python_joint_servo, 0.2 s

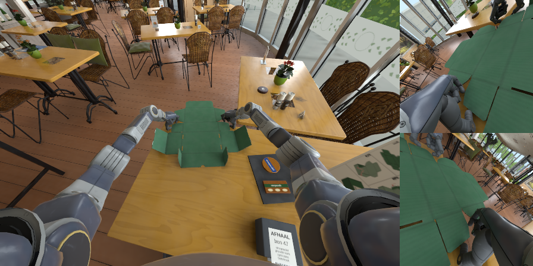R joints 24 61 -68 29 84 -44 -45, 692 -216 -4, 2 2 -100, 83 56 3, 26, tips 15 18 107, 16 76 108, 6 43 74, -10 40 66, -21 39 60. L joints 13 58 -51 29 66 -44 -38, 699 139 -4, 3 -2 -100, -81 58 -3, 26, tips 15 -18 106, 16 -75 107, 6 -44 74, -10 -40 66, -21 -39 60. Torso joints 581. Base. Head -3 52. Camera 109 -4 656, 62 -3 -78, -5 -100 0
right.servo_j([0.417, 1.067, -1.185, 0.509, 1.470, -0.760, -0.781])
right.gripper.move(0.026)
right.move_thumb(0.015, 0.018, 0.107)
right.move_index(0.016, 0.076, 0.108)
right.move_middle(0.006, 0.043, 0.074)
right.move_ring(-0.010, 0.040, 0.066)
right.move_little(-0.021, 0.039, 0.060)
left.servo_j([0.232, 1.007, -0.891, 0.502, 1.148, -0.771, -0.671])
left.gripper.move(0.026)
left.move_thumb(0.015, -0.018, 0.106)
left.move_index(0.016, -0.075, 0.107)
left.move_middle(0.006, -0.044, 0.074)
left.move_ring(-0.010, -0.040, 0.066)
left.move_little(-0.021, -0.039, 0.060)
torso.move(0.581)
base.move(0.000, 0.000, 0.000)
head.move(-0.051, 0.900)

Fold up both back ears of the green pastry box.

right.servo_j([0.408, 1.066, -1.182, 0.502, 1.473, -0.755, -0.781])
right.gripper.move(0.027)
right.move_thumb(0.017, 0.018, 0.107)
right.move_ring(-0.010, 0.041, 0.066)
left.servo_j([0.225, 1.004, -0.891, 0.498, 1.149, -0.766, -0.670])
left.move_thumb(0.016, -0.018, 0.107)
left.move_little(-0.021, -0.039, 0.059)
head.move(-0.049, 0.899)
